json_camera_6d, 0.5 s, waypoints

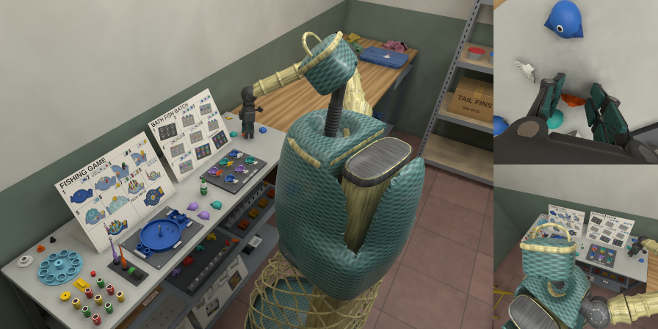R 5 -170 2041, -3 79 61, 21 60 -77, 47. Camera 1137, 3 -79 -61
{"arm": {"position": [0.005, -0.170, 2.041], "rotation": [0.977, -0.105, 0.187, 0.212, 0.603, -0.769], "gripper": 0.047}}

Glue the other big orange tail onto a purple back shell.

{"arm": {"position": [0.008, -0.180, 1.947], "rotation": [0.999, 0.005, 0.040, 0.028, 0.611, -0.791], "gripper": 0.041}}
